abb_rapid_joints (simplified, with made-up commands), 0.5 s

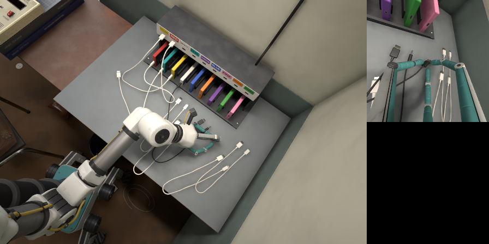R joints -2 -4 22 104 -34 -67 114, 426 -568 17, 31 -65 -69, -73 -63 26, 22, tips 0 -20 200, 14 8 199, -13 8 199. Torso joints 465. Base. Camera 180 -464 841, 32 3 -95, 33 -94 8
MoveAbsJ [-1.8,-3.6,22.4,104.4,-34.2,-66.6,114.0], v10, fine, tool0;
g_MoveTo 21.7;
Set_thumb [0.0,-20.4,200.2];
Set_index [13.8,7.8,199.3];
Set_middle [-13.3,8.0,199.2];
Set_torso [464.6];
Set_base [0.0,0.0,0.0];

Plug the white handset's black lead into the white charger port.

MoveAbsJ [-2.4,-4.9,19.0,97.4,-49.8,-61.9,122.3], v60, fine, tool0;
g_MoveTo 18.9;
Set_thumb [0.0,-15.7,199.1];
Set_index [13.7,7.8,200.2];
Set_middle [-14.3,7.7,199.2];
Set_base [0.0,0.1,0.0];
